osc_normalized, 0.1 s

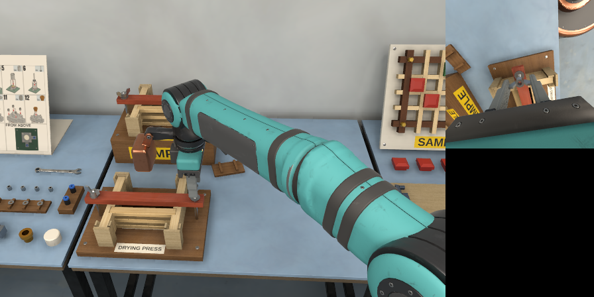R 498 240 137, 0 0 -100, -99 14 0, 41. Camera -200 213 802, 78 -5 -63, -8 -100 -2

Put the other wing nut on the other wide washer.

[-0.001, -0.006, -0.031, 0.000, 0.000, 0.000, 0.40]
